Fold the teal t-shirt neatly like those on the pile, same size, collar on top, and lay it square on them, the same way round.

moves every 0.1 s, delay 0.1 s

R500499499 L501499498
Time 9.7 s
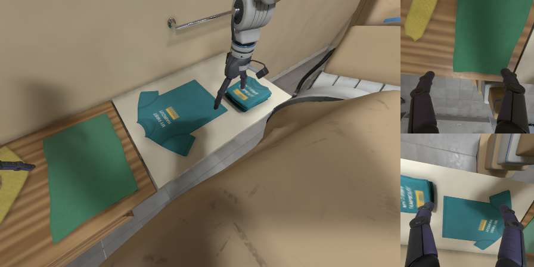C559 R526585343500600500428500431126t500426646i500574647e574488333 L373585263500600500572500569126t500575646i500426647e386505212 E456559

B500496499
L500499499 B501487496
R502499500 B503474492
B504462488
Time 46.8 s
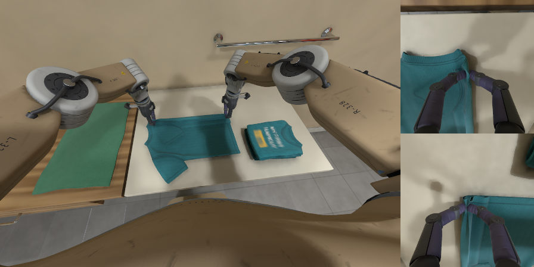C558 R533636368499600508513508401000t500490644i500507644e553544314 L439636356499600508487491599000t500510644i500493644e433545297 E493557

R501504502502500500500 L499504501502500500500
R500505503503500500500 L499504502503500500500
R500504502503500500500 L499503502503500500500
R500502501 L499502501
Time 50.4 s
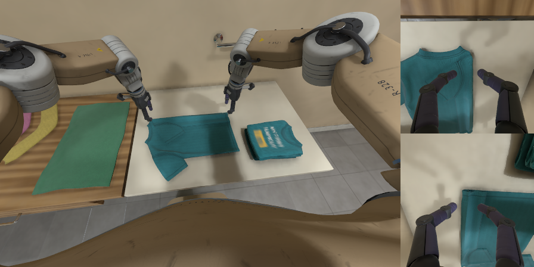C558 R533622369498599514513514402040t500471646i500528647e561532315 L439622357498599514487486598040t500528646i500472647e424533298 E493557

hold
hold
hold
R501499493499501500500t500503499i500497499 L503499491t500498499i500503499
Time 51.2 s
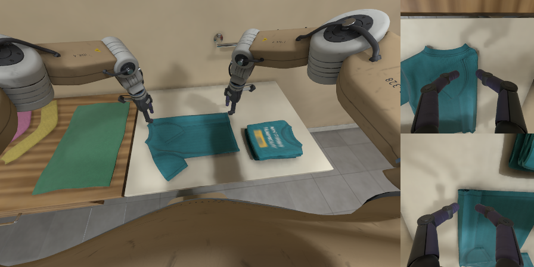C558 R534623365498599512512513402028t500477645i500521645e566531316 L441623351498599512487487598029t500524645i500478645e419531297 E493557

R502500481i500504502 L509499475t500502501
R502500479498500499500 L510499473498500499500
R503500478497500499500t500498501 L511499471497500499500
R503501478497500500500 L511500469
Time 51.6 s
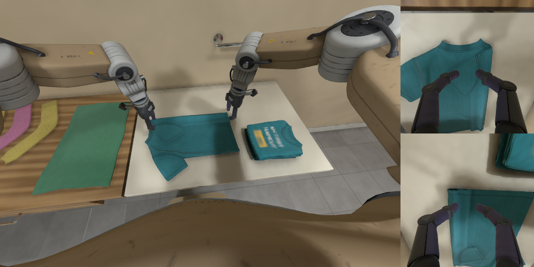C558 R534623357499600510513510401033t500475646i500524647e571530316 L446623341499599510487490599033t500525646i500476647e414530296 E493557

R503501477 L512500469497500500500
R503502476498500500500 L513501468497500500500
R502502476497500500500 L513501468497500499500
R502502476497500500500 L512501467497500499500
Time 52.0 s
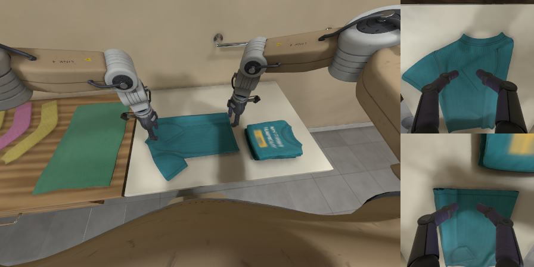C558 R536624347499600507512507401034t500474646i500525647e577530315 L451624327499600507487493599033t500525646i500475647e411531296 E493557

R503503476497500500500 L511502468
R503505476 L512504468498500500500
R503505477498500499500 L512506469498500500500
R502506479498500499500 L511507470498500500500e508501502
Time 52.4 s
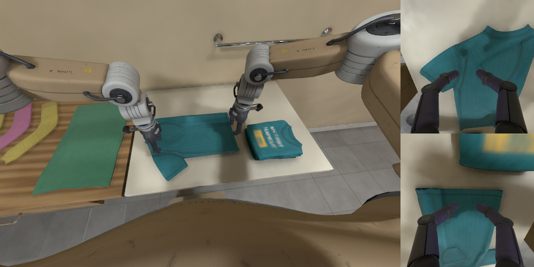C558 R537627337499600504512504401034t500474646i500525647e580531315 L457625314499600504487495599033t500525646i500475647e412533296 E493557

R502507479498500500500 L511508471498500500500e510500502
R502507480 L510509473498500500500e507504501
R502507481498500500500 L509509474498500499500
R502506484 L507508477
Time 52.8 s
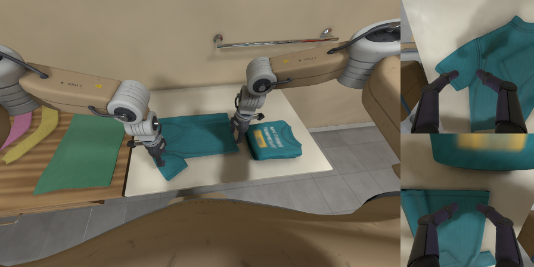C558 R538630329500600502512502401034t500474646i500525647e583534315 L461629302500600502486498599033t500525646i500475647e415534297 E493557

R501505485 L507507479499500500500
R501506486499500500500 L506507481498500500500
R501505488 L505506484
L503503491
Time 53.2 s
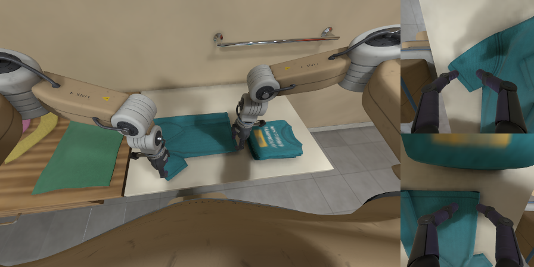C557 R539633323500600500512500401034t500474646i500525647e584536315 L464633294500600500487500599033t500525646i500475647e418538297 E493557

hold
R500499499
hold
hold
hold
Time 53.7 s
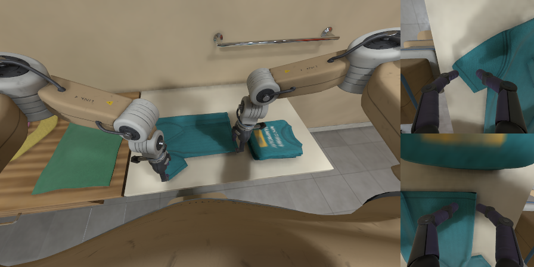C558 R539633322500600500512500401034t500474646i500525647e584536314 L465633292500600500487500599033t500525646i500475647e419538297 E493557

R499498500
R499499501 L499499500
hold
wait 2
R499500499 L500500499
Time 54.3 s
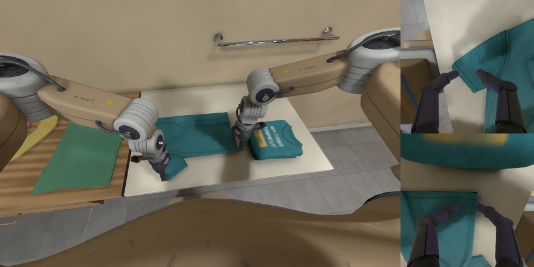C558 R539634323500600500512500401034t500474646i500525647e584536315 L465634293500600500487500599033t500525646i500475647e419538297 E493557

R499502500 L499502499
R500504501 L499504499
R500504501 L499504499
R499504501 L499504499
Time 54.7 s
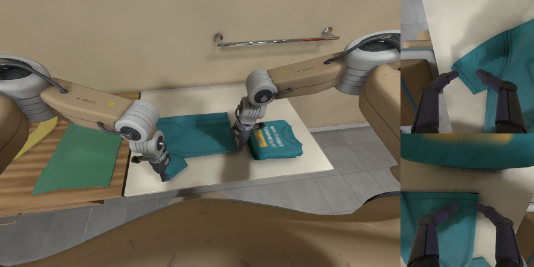C558 R538636323500600500512500401034t500474646i500525647e583537315 L465635293500600500487500599033t500525646i500475647e419540297 E493557

R499504500 L499504499
R500504499 L499505499
R500504499 L500505498
R500504499 L500504498
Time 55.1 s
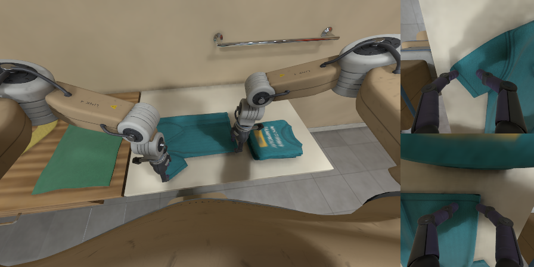C558 R538638324500600500512500401034t500474646i500525647e583539315 L464638293500600500487500599033t500525646i500475647e419542297 E493557

R499504498 L500504499
R499504498 L500504500
R500503499 L500504499
R500503499 L500503498
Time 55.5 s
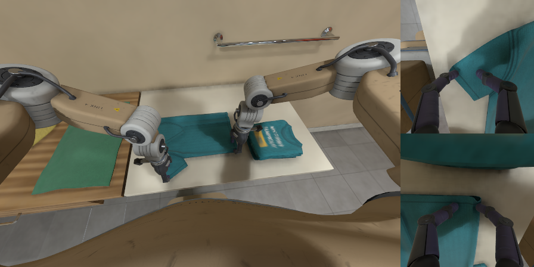C557 R538640324500600500512500401034t500475646i500525647e582541315 L465640293500600500487500599033t500525646i500476646e419544297 E493557

R500498499 L499498499
R500498499
Li500499500
hold
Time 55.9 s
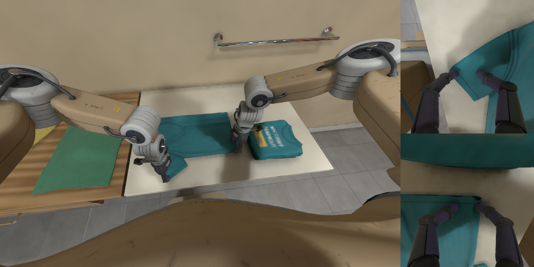C558 R538640324500600500512500401034t500475646i500525647e582540315 L464640293500600500487500599033t500525646i500475647e419543297 E493557

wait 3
R500500499 L500500499
hold
R500501499 L500501498
Rt500499500
Li500499501
hold
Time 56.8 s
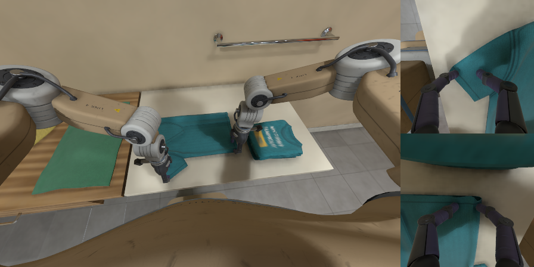C557 R538640324500600500512500401034t500475646i500525647e582541315 L465640293500600500487500599033t500525646i500476646e419544297 E493557

L500501499t500500501i500498501
Rt500501500i500497500 Lt500499500i500501500
Rt500506498i500490497 Lt500493498i500510497
Rt500511497i500483495 Lt500488496i500518494
Rt500512496i500483494 Lt500487496i500518494
R499500498t500507499i500491498 Lt500493498i500510497
R499500498t500502501i500499501 Lt500498501i500501501
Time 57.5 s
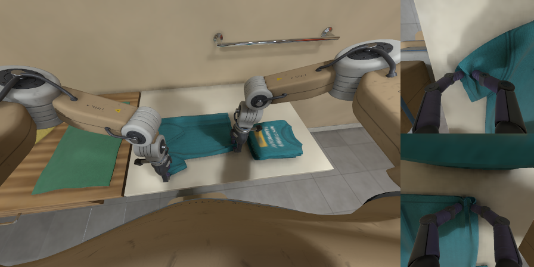C558 R538641324500600500512500401008t500485643i500510642e582541315 L465641293500600500487500599006t500514642i500492641e419544297 E493557

Rt500499502i500503503 L499500499t500501502i500496503
R500500498i500504503 Lt500502502i500495503
R500501498t500498502 L499501499i500496503
Ri500503502 Lt500503502i500496502
hold
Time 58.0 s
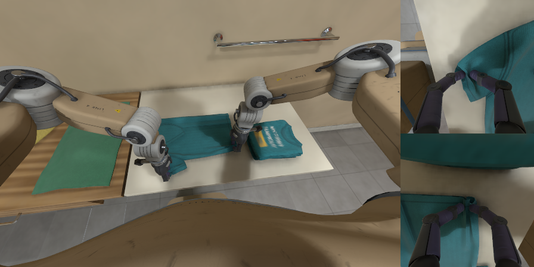C557 R538640324500600500512500401009t500486644i500511645e582541315 L465641293500600500487500599008t500513644i500488644e419544297 E493557

Ri500503502 Li500496502
Ri500503501 Lt500504502
Rt500496502i500505502 Lt500505502i500495502
R500501499t500493502i500508502 Lt500507502i500492502
Rt500492502i500509502 L499501499t500508502i500491502
Rt500492502i500510502 Lt500509502i500491502
Rt500492502i500509502 Lt500508502i500491502
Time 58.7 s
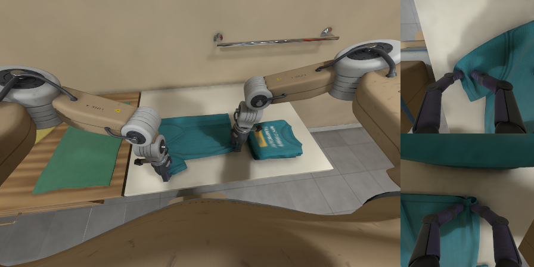C557 R538640324500600500512500401017t500483645i500516645e582541315 L465641293500600500487500599017t500517644i500484645e419544297 E493557

R500501498t500492502i500509502 L500501499t500508503i500491503
Rt500492502i500508502 Lt500507503
R500501499t500499501i500500501 L499501499t500503501i500498501
Rt500505499i500492498 Lt500495499i500508498
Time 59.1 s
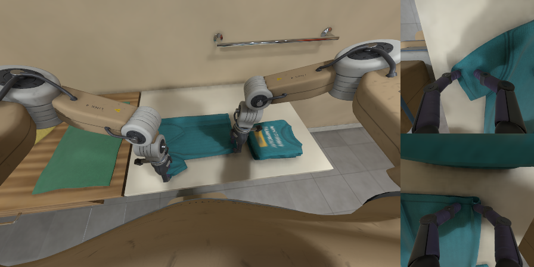C557 R538640324500600500512500401025t500479645i500520646e582541315 L465640293500600500487500599024t500521646i500480646e419544297 E493557

Rt500511497i500485495 L499501499t500489496i500516494
Rt500513496i500481493 Lt500489496i500517494
R500500498t500512496i500484494 Lt500488496i500518493
Rt500506498i500491497 Lt500493498i500509497
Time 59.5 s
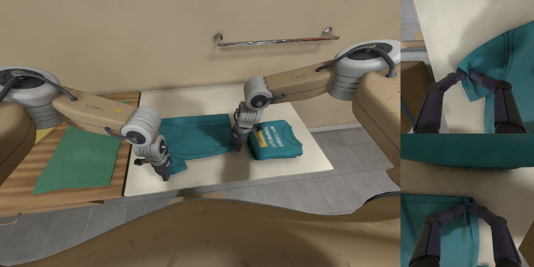C558 R538641324500600500512500401002t500489643i500507642e582541315 L464641293500600500487500599001t500511642i500494641e419544297 E493557

R500500498t500503500i500497500 L500500498t500496500i500504500
Rt500501501i500499501 L500501499t500498501i500501501
Rt500500501i500501501 Lt500500501i500499502
R500501499t500499501i500502501 Li500498501
R500502499 Lt500501501i500498501
Rt500498502i500503502 Lt500502501i500497501
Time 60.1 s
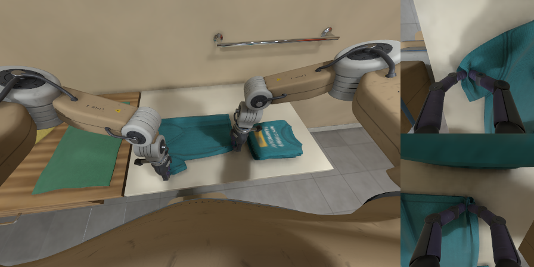C557 R538641324500600500512500401004t500489644i500509644e582541315 L465641293500600500487500599003t500511644i500491644e419544297 E493557

R500501498t500497502 Lt500504502i500497502
Rt500500501i500497500 Lt500500501i500502500
Rt500504499i500491497 Lt500497500i500507498
Ri500492497 Lt500495499i500509497
R500501498t500507497i500488495 L500501498t500492497i500513494
Rt500511495i500484492 L500500498t500489496i500517492
Rt500516492i500477487 Lt500484492i500524486
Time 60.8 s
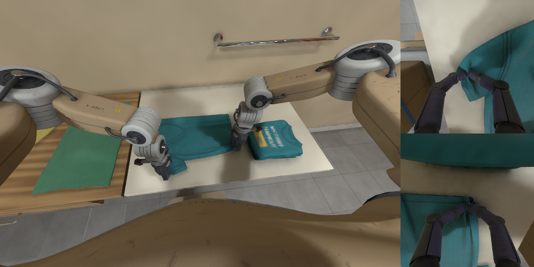C557 R538640324500600500512500401000t500490644i500507644e582541315 L465641293500600500486500599000t500510644i500494644e419544297 E493557

Rt500521489i500470481 L500501498t500479489i500530481
Ri500469480 Lt500478488i500531480
Rt500522488
hold
L499501499
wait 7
R500499498 L499497499
R500498498499499499500 L499492499
R500497499 L500488500500501500500
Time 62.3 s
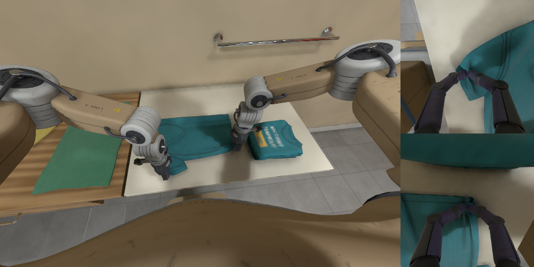C558 R538640324500600500513500401000t500491644i500507644e582541315 L464639293500600500487500599000t500510644i500494644e419543297 E493557

R500496499 L500486501
R500495499 L500484502
R500495500 L499483503
R500495501 L499482506
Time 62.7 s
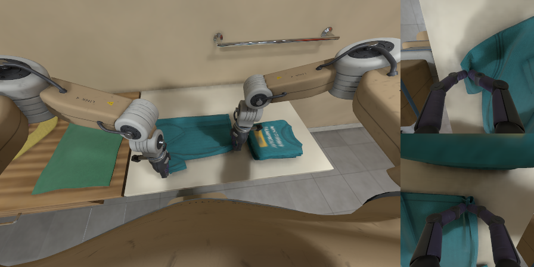C558 R538639324500600499513499401000t500491644i500507644e582540315 L464633294500600500487500599000t500510644i500494644e418538297 E493557

R500495501 L499482508
R499495501 L498481510
R499495501 L498482511
R499495501 L498483513e499482499
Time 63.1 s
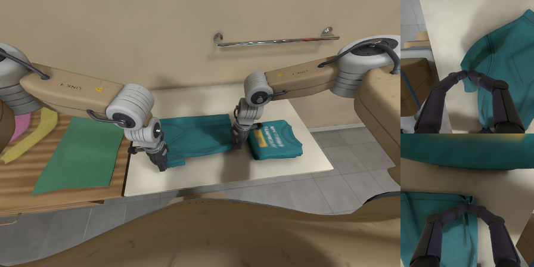C558 R538637325500600499513499401000t500491644i500507644e582539315 L464625299500600500487500599000t500510644i500494644e416532297 E493557

R500495502 L498484515e501477499
R500495502 L497486517e502482498
R499496502 L497487518
R499497502 L497489519
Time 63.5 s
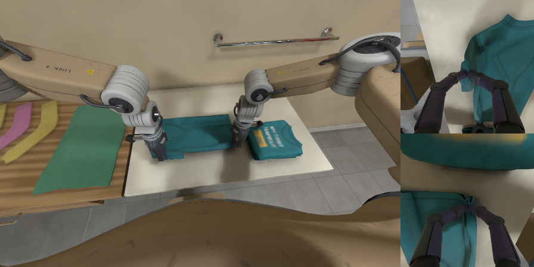C558 R538635326500600499513499401000t500491644i500507644e582537315 L463619306500600500487500599000t500510644i500494644e416524296 E493557

R499495503 L497490520
R500497503 L497493520
R500497503 L497494520
R499498503 L497496521
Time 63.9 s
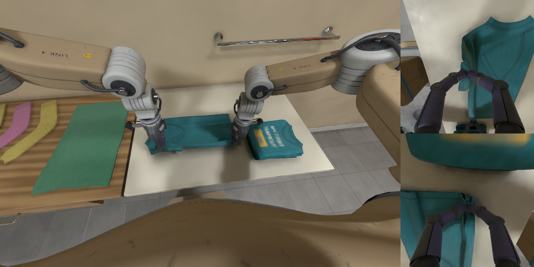C558 R538634328500600499513499401000t500491644i500507644e582537315 L462616316500600500487500599000t500510644i500494644e417522296 E493557

R499498502 L497498521
R499498502 L497500521
R499498503 L497502520
R499499503 L497504520
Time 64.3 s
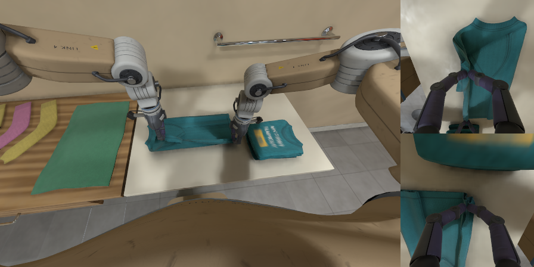C558 R538634329500600499513499401000t500491644i500507644e581537315 L460616326500600499488501599000t500510644i500494644e421523297 E493557

R500500503 L497505519
R500500502 L497507518
R499500502 L497508516
R499500501 L498508514
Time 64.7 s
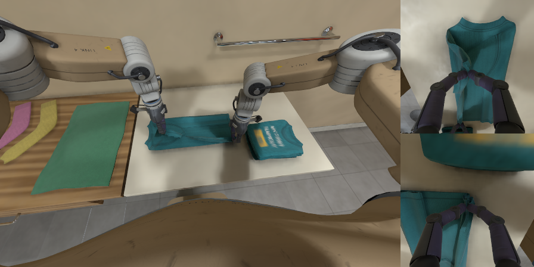C558 R538635331500600499513499401000t500491644i500507644e580537315 L459620334500600499487501599000t500510644i500494644e426526297 E493557

R499500501 L498509512
R500500501 L498509510
R500500501 L498509509
R499500500 L498509507
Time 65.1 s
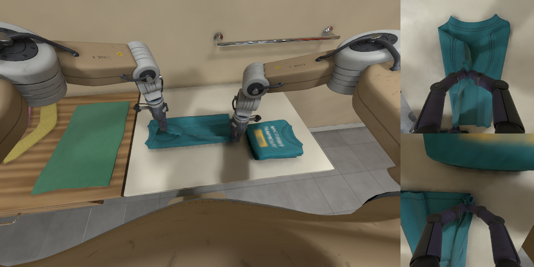C558 R537635332500600499513499401000t500491644i500507644e580537315 L458624339500600499487501599000t500510644i500494644e430531298 E493557

R499500500 L499507505
L499503502
hold
hold
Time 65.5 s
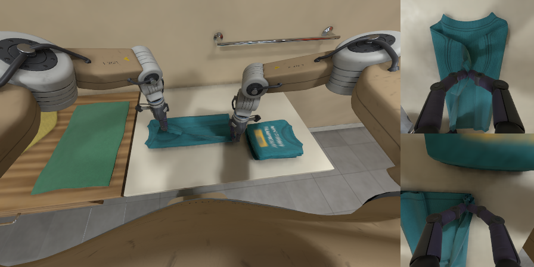C558 R537636332500600499513499401000t500491644i500507644e579538315 L458626341500600500487500599000t500509644i500494644e432533298 E493557

hold
hold
L499499498
L499499497
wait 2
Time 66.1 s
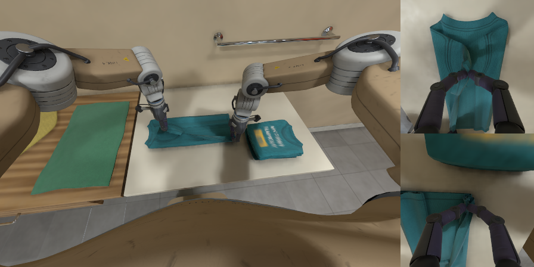C558 R537636332500600499513499401000t500491644i500507644e579538315 L458627341500600500487500599000t500510644i500494644e432533298 E493557

L499499498
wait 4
R500499499499500500500 L499504501501500500500
R499499501498500500500 L498510504502500500500
R499500502498500500500 L498513504502500501500
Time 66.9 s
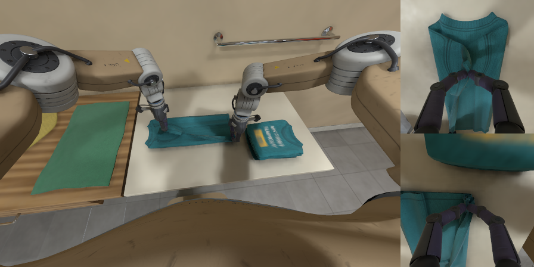C558 R537636333500600498513498401000t500491644i500507644e579538315 L458629342500600501487499599000t500510644i500494644e433535298 E493557

R499501501498500499500 L499513503502500501500
R500500500498500499500 L499511502503500500500
R500500500498500500500 L499509502503500500500
R499500500498500500500 L499506501
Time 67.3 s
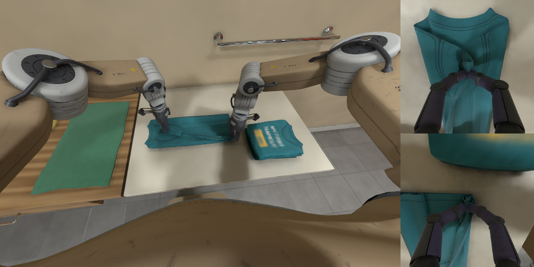C558 R537637334501600494513494401000t500491644i500507644e577538315 L458635344499600504487496599000t500510644i500494644e435539298 E493557

L499504500501500500500
R500499499499500500500 L499502499
hold
hold
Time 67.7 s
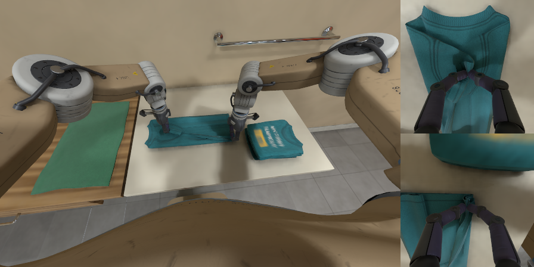C558 R537637334501600493513493401000t500491644i500507644e576539315 L458636345499600505487495599000t500510644i500494644e435540298 E493557

R499498501 L499498500501500500500
R499498503t500516492i500476486 L499498502t500484492i500524486
R499499503t500503498i500493496 L498499502501500500500t500496498i500506496
R499499503t500492502i500509502 L498499502t500508502i500491502
